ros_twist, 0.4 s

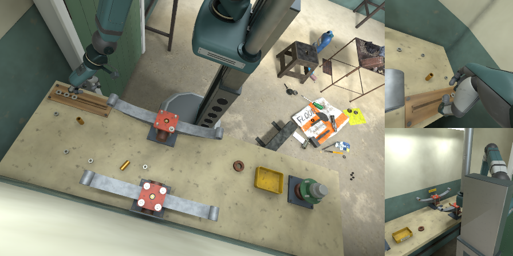R 478 402 139, -1 0 -100, 74 67 -1, 17, tips 17 25 107, 17 69 108, 6 44 74. Base. Camera 112 741 866, -9 -41 -91, -95 -24 21

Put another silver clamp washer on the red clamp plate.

twist: {linear: {x: 0.171, y: -0.020, z: -0.161}, angular: {x: -0.01, y: -0.01, z: -0.21}}
gripper: {position: 0.017}
thumb: {thumb_x: 0.000, thumb_y: 0.000, thumb_z: 0.000}
index: {index_x: 0.000, index_y: 0.000, index_z: 0.000}
middle: {middle_x: 0.000, middle_y: 0.000, middle_z: 0.000}
cmd_vel: {linear: {x: 0.000, y: 0.000}, angular: {z: 0.000}}
